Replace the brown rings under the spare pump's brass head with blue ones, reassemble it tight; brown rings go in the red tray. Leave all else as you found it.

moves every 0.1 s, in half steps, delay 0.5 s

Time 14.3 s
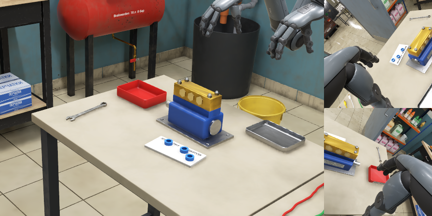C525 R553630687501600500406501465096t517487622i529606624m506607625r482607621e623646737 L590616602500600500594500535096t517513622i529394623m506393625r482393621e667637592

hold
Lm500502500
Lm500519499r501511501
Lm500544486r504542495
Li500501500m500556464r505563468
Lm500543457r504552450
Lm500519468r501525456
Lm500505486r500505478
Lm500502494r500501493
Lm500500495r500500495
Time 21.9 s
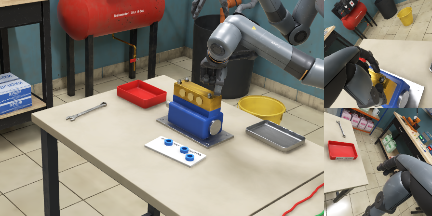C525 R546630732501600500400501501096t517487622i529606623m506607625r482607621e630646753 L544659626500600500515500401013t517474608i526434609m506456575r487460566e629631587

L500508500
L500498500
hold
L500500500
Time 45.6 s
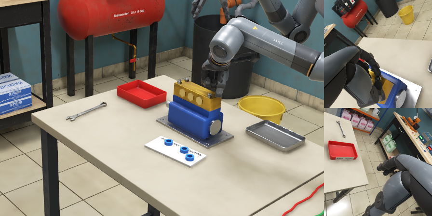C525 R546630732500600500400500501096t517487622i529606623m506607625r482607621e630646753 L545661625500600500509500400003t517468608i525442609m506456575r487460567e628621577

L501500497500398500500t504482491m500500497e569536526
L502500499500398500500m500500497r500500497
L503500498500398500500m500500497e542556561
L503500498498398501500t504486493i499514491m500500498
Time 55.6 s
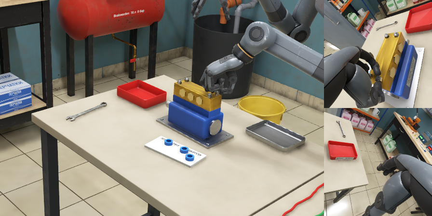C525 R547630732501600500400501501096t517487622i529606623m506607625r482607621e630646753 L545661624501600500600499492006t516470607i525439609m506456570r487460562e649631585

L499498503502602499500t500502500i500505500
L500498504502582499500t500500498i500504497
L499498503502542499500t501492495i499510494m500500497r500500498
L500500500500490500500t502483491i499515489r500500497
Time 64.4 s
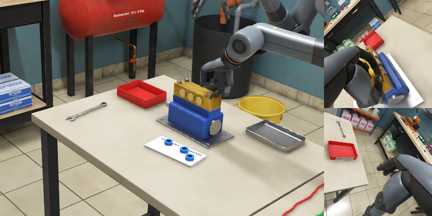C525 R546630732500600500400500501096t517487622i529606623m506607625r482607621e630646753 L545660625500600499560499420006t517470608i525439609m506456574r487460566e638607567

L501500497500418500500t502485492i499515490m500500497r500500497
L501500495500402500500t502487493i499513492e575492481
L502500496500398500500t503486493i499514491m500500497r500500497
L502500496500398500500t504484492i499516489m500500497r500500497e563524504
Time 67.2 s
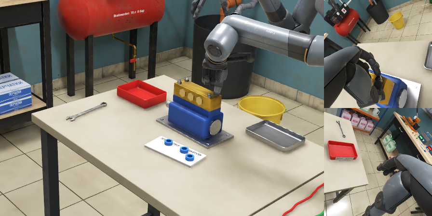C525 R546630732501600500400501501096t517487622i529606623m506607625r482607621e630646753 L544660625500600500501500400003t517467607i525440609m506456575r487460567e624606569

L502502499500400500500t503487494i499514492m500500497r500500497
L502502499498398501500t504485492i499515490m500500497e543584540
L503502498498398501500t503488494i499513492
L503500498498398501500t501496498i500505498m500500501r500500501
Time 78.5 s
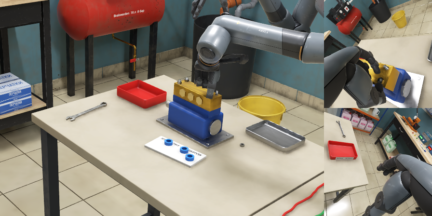C525 R546630732501600500400501501096t517487622i529606623m506607625r482607621e630646753 L538660620500600500506500400010t517472608i526436609m506456575r487460567e621603569

Li500505500
L500500500500494500500t500501499i500501499
L499500498499466498500t501494498i500505497m500500499r500500499
L501500497499434498500t501488495i499509494m500500497r500500497
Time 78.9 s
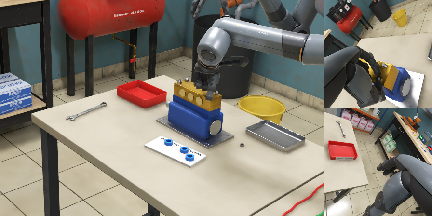C525 R546630732501600500400501501096t517487622i529606623m506607625r482607621e630646753 L538661620499600500508500400004t517468608i525440609m506456575r487460567e621603570

L502500496498420501500t501487495i499511493
L502500496498418501500t501489495i499510494m500500497r500500497
L503500498500418500500t503488495i499511493m500500497r500500497
L502500499501418502500t504486493i499513491m500500497r500500497
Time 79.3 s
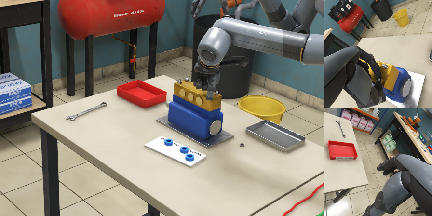C525 R546630732501600500400501501096t517487622i529606623m506607625r482607621e630646753 L538661620500600500513500401004t517470607i525444609m506456575r487460566e621603569

L503500501501418502500t505484492i499515490m500500497r500500497e539544511
L503500501500418500500t503487494i499512492
L503500501500418500500t501496498i500504497m500500501r500500501
L504498502498422501500t500501500i500499500
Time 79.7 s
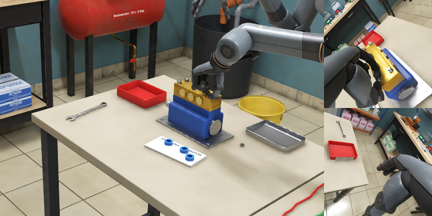C525 R547630732501600500400501501096t517487622i529606623m506607625r482607621e630646753 L538661619500600499565499424002t516468607i525444609m506456571r487460563e632600565

L504498502498450501500t500502500
L501500502500480500500t500503500i500498500
L500502500t500503500i500497500
Lt501504500i501494500m500500501r500500501
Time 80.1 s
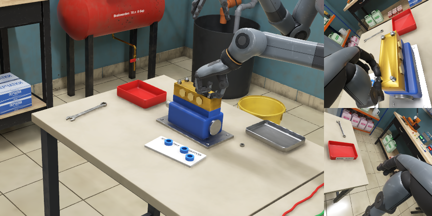C525 R546630732501600500400501501096t517487622i529606623m506607625r482607621e630646753 L539661619501600500597499475002t516468607i525444609m506456568r487460560e640607567

Lt501501500m500500503r500500503
Lt501500500m500500504r500500504
L500498500500504500500t501499500
L500498500500522500500m500500502r500500502
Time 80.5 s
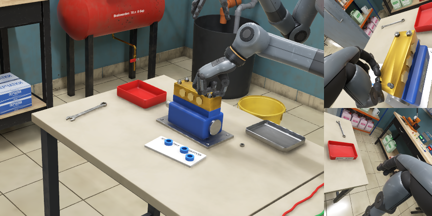C525 R546630732501600500400501501096t517487622i529606623m506607625r482607621e630646753 L539661619500600500600500505004t515470607i525442609m506456570r487460562e641617572

L502500499500546500500
L500502500500572500500m500500501r500500501
L498502501502592499500
L498500501502596499500
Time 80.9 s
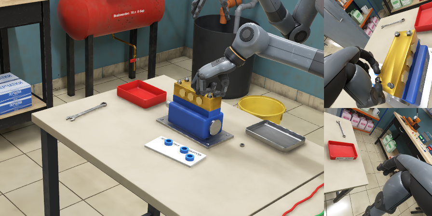C525 R546630732501600500400501501096t517487622i529606623m506607625r482607621e630646753 L539661619500600500600500505009t516472607i525437609m506456573r487460565e641617572

L497498499502594499500t500499500i500502500e453448488
L498498501503592501500t500495500i499505500
L499498505503596501500
L500498504502600499500i499505500
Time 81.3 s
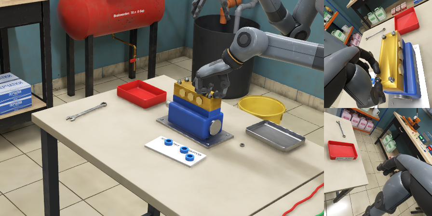C525 R547630732500600500400500501096t517487622i529606623m506607625r482607621e630646753 L539661619500600499594499465009t517471607i525436609m506456574r487460566e640609567

L500498504502600499500t500501500i499505500
L500498504502574499500i500501499
Lt501495497i499507495m500500498r500500498
L502500499499478498500t502487493i499512491m500500497r500500497
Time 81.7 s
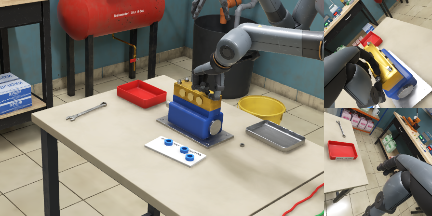C525 R546630732501600500400501501096t517487622i529606623m506607625r482607621e630646753 L538661619500600499549499413005t517469607i525440609m506456575r487460567e631597564

L502500496499430498500t502488495i499511494
L504502495500406500500t503487494i499512493m500500497r500500497
L504502495500402500500t503486494i499513493m500500497r500500497
L505504497499404498500i499514492m500500497e564492482
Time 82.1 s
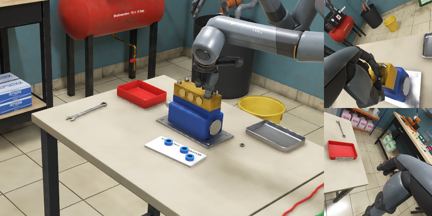C525 R546630732501600500400501501096t517487622i529606623m506607625r482607621e630646753 L538661620499600500491500400002t517468607i525443609m506456575r487460566e617602570

L504502500500406500500t504486493m500500497r500500497e559524497
L504502500500406500500t504485493i499515491m500500497
L506502499501402502500e543574525
L507502500501398502500t502491496i499509495m500500499
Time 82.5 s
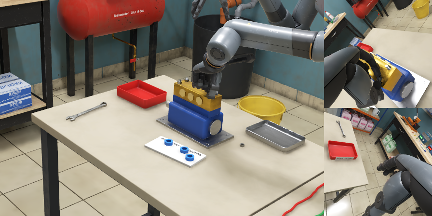C525 R546630732501600500400501501096t517487622i529606623m506607625r482607621e630646753 L538661619499600499541500409000t516467607i525443608m506456571r487460563e626599566

L505502501500398500500t500499500i500501500m500500501r500500501
L505502501500416500500t500501500i500499500m500500502
L504502502500454500500t500502500i500498500
L501502502500504500500t500503500i500498500
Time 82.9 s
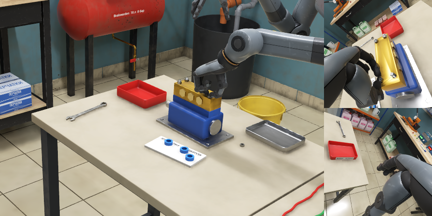C525 R546630732501600500400501501096t517487622i529606623m506607625r482607621e630646753 L538661619501600499586499449000t516466607i525444609m506456568r487460560e637602565

L498502501498556501500t500504500i500497500
L498500501500590500500t501505500i501495500m500500502r500500502
L498500501502602499500t501503500m500500504r500500504
L497498502503600501500t501501500m500500505r500500505
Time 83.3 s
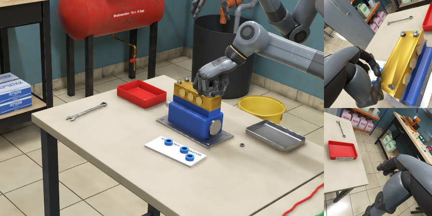C525 R546630732501600500400501501096t517487622i529606623m506607625r482607621e629646753 L539661619500600500598500520001t516466607i525442609m506456568r487460560e641620574

L497498502503596501500m500500504r500500504
L497498502501592502500t501497500i500504500m500500503r500500503
L497498502503594501500t501495500i500505500
L499498503502596499500
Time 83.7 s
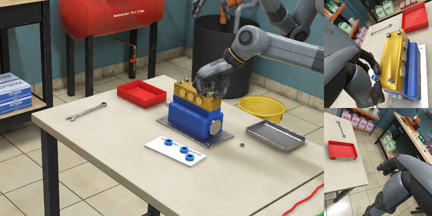C525 R547630732500600500400500501096t517487622i529606623m506607625r482607621e630646753 L539661619501600499597499475007t516471607i525438609m506456569r487460561e641613569

L500496504502600499500i499505500
L500496504502594499500t500501500i500500499
L500498504502560499500t501496498i500507496m500500498r500500499
L501500502502512499500t502489494i499512492m500500497r500500497
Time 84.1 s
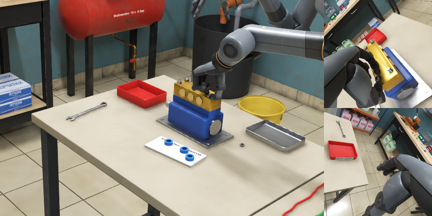C525 R546630732500600500400500501096t517487622i529606623m506607625r482607621e630646753 L538661619500600499558499418006t517470607i525439609m506456574r487460566e633597564

L502502499499456498500t501490495i499511494
L502502496499416498500t502487495i499512494m500500497r500500497
L502502496499402498500t502487494i499513493m500500497r500500497
L502502496499402498500t504486494m500500497r500500497e566474474
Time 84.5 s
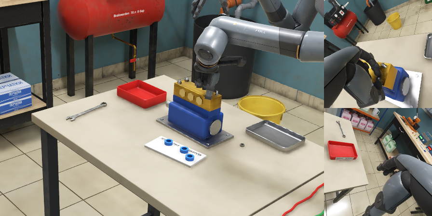C525 R546630732501600500400501501096t517487622i529606623m506607625r482607621e630646753 L538661620499600500494500400002t517468607i525441609m506456575r487460567e619601569

L503504498500404500500t504486493i499514492m500500497r500500497e565508489
L503502498501408502500t505485492m500500497r500499497e560538503
L503502498501404502500
L504502500500400500500t504487493i499513492m500500498
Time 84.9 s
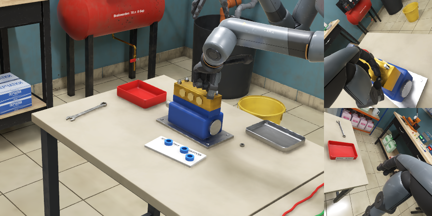C525 R547630732501600500400501501096t517487622i529606623m506607625r482607621e630646753 L538661620500600499531500405001t516467607i525442608m506456571r487460563e623600567

L504502500500398500500t502494497i500506497m500499500r500500501
L504502500500400500500t500501500i500499500m500500501r500501501
L503500501501430502500
L503500501498468501500t500503500i500498500
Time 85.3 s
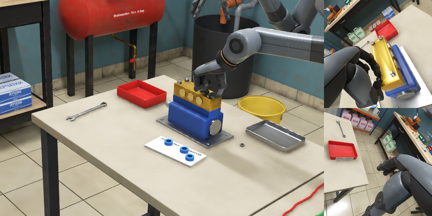C525 R546630732501600500400501501096t517487622i529606623m506607625r482607621e630646753 L538661619500600499585499447001t515467608i525443609m506456567r487459559e637601564

Lt500503500i500497500
L500500500500500500500t500505500i500496500
Lt501503500i501496500m500500503r500500502
Lm500500505r500500504
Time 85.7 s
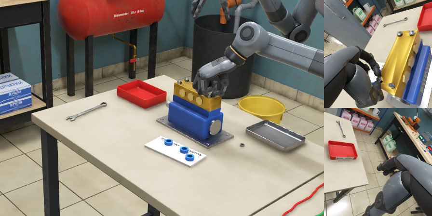C525 R546630732501600500400501501096t517487622i529606623m506607625r482607621e630646753 L539661619501600500599499516002t515467607i525442609m506456567r487460560e641618573

L501500502500502500500t501500500i500498500m500500505r500500505
L499500503500534500500t501499500m500500504r500500504
L497500502500574500500r500500503
L497500499500596500500t501500500m500500502
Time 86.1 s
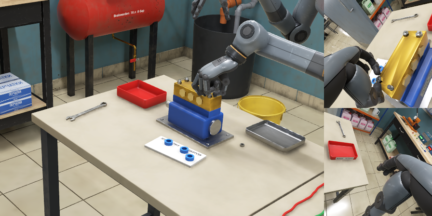C525 R546630732501600500400501501096t517487622i529606623m506607625r482607621e630646753 L539661618500600500597500523007t515471607i525439609m506456568r487460560e640621575

L498500501502602499500
L497498502503600501500
L496498500503594501500e456442485
L496498500502594499500t500495500i499505500
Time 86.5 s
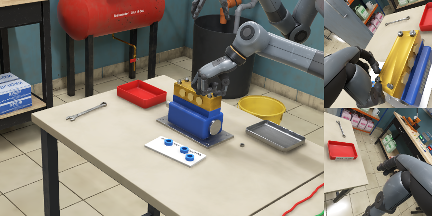C525 R546630732501600500400501501096t517487622i529606623m506607625r482607621e630646753 L539661619501600499600500505009t516472607i525436609m506456573r487460565e641619574

L498496504503596501500
L500496504503598501500t500496500
L500498504502600499500t500498500i499505500
L500496504502580499500t500503500
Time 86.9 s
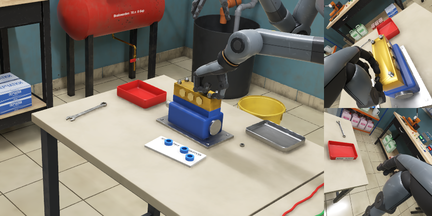C525 R546630732500600500400500501096t517487622i529606623m506607625r482607621e630646753 L539661619500600499578499437009t517472607i526436609m506456575r487460566e637601564

L500498504502542499500t501500499i500502499
L500500500500490500500t501492496i499508495m500500497r500499498
L501500497499438498500t501493497i500505496r500500497
L502500496499410498500t500496499i499504498m500500497
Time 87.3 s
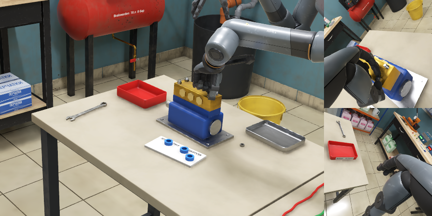C525 R546630732500600500400500501096t517487622i529606623m506607625r482607621e630646753 L539661619499600499518499402002t517467607i525441609m506456575r487460566e625600567

L502500496500402500500t501496499m500500497r500500497
L503502498500402500500t502495499i500506498e569490479
L503502498501406502500t502494498i500507497e564520494
L504502500501406502500
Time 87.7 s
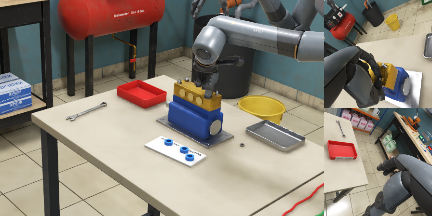C525 R546630732501600500400501501096t517487622i529606623m506607625r482607621e630646753 L538661620500600499503499400001t517467607i525444608m506456573r487459565e618602570

L504502500500404500500t502492497i499508496m500500499e544568523
L504502500500400500500t502495498i500506497
L505500501498398501500t501499499i500501499m500500501
L505500501498408501500t500501500i500499500m500500501
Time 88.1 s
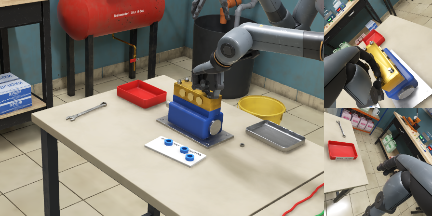C525 R546630732501600500400501501096t517487622i529606623m506607625r482607621e630646753 L538661619501600499568499427001t516467607i525443609m506456570r487459562e632598564

L504500502498446501500t500502500i500498500
L501500502498494501500t500503500i500498500
L497502499500546500500t500504500i500497500
L497502499500584500500i501495500m500500502r500500502
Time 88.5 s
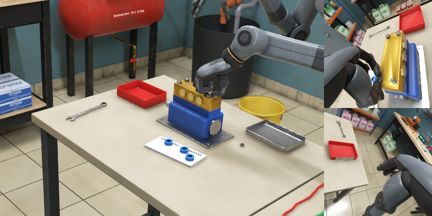C525 R546630732501600500400501501096t517487622i529606623m506607625r482607621e630646753 L539661618501600500599499489000t516467607i525443609m506456569r487459562e641611568

L498500501500600500500t501502501m500500503r500500503
L498498501502602499500m500500504r500500504
L497498502503598501500
L497498502503594501500t501497500i500503500m500500502r500500502
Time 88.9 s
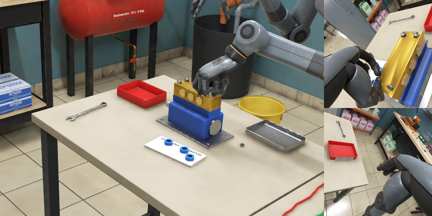C525 R546630732501600500400501501096t517487622i529606623m506607625r482607621e630646753 L539661619500600500599500514004t516469607i525441609m506456570r487459562e640621575

L498498501502594499500t500494500i499505500e444492508
L498496504503600501500
L499496505503604501500i500505500
L499498505502596499500t500502499i500501499
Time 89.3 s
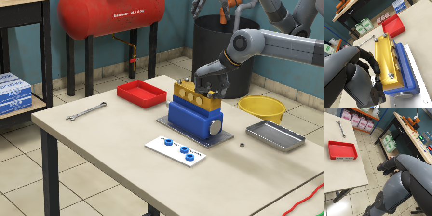C525 R547630732500600500400500501096t517487622i529606623m506607625r482607621e630646753 L539661619501600499584499445008t517471608i525437609m506456574r487460565e638604565

L500498504502562499500t501496497i500507496m500500498r500500499
L501500502502518499500m500500497r500500497
L502500499499464498500t501496499i500504499
L501500497499420498500m500500497r500500497
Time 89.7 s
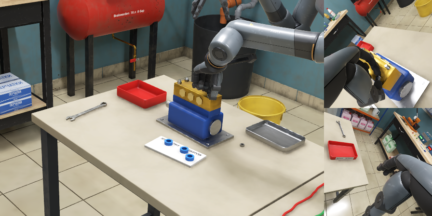C525 R547630732500600500400500501096t517487622i529606623m506607625r482607621e630646753 L538661619499600499527499404002t517467608i525441609m506456575r487460567e627600566

L502500496500402500500t501495498i500504498
L502502496500402500500t501494498i499506498
L502504499500406500500e563504488
L502502499500406500500e559534502
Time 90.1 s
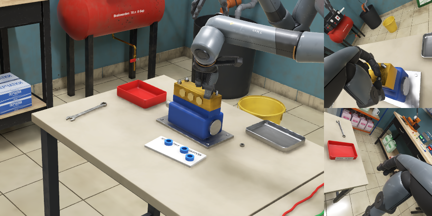C525 R546630732501600500400501501096t517487622i529606623m506607625r482607621e630646753 L538661620500600500496500400002t517468607i525442608m506456573r487459565e617603571

L503502498500404500500t502493498i499506497m500500499r500499499
L503502498499402503500t502493497i499507496e539578530
L504502500499400503500t501497499i500503499r500500499
L504502500498398501500t500501500i500500499m500500501r500501501
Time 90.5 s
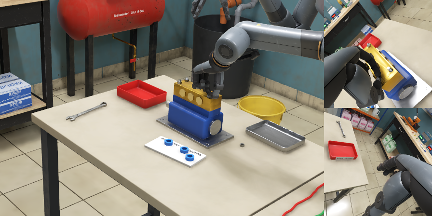C525 R547630732501600500400501501096t517487622i529606623m506607625r482607621e630646753 L538660619501600499561499421000t517466607i525443609m506456570r487459563e630598565

L503502501500426500500t500502500i500499500m500500501
L501502502500466500500t500503500i500498500
Lt500503500i500497500
Lt500504500i500494500m500500501
